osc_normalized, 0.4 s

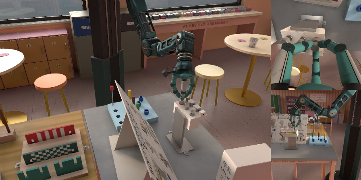R 517 -297 239, 7 -7 -100, -39 92 -9, 15, tips 0 -17 151, 12 7 152, -14 8 151. Base. Camera 750 -1090 750, -44 74 -52, 86 51 0

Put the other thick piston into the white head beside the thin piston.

[-0.002, -0.004, -0.092, 0.000, 0.000, 0.000, 1.00, 0.000, 0.000, 0.000, 0.000, 0.000, 0.000, 0.000, 0.000, 0.000, 0.000, 0.000, 0.000]
